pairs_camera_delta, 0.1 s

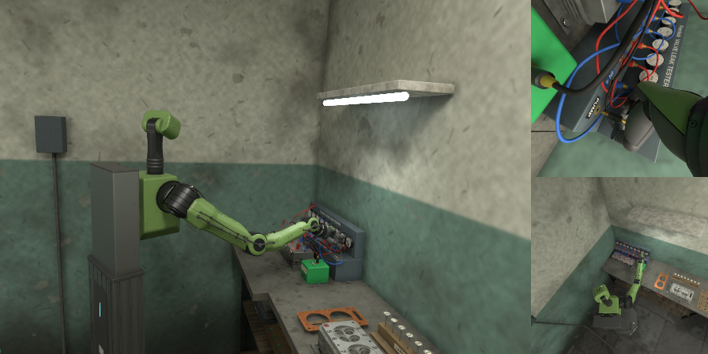R 368 327 1596, 82 54 -19, 23 0 97, 1, tips 19 35 106, 18 57 109, 6 45 63, -10 43 56. Base. Camera 1513, 5 -99 -16

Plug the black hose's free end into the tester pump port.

position x=+0 y=+9 z=+2 rotation rx=-0.7 ry=-0.3 rz=-0.1 grip=-1 thumb thumb_x=+2 thumb_y=+25 thumb_z=-18 index index_x=+6 index_y=-25 index_z=-20 middle middle_x=+0 middle_y=+0 middle_z=+0 ring ring_x=+0 ring_y=+0 ring_z=+0 | base forward=+0 left=+0 turn_left=+0.0
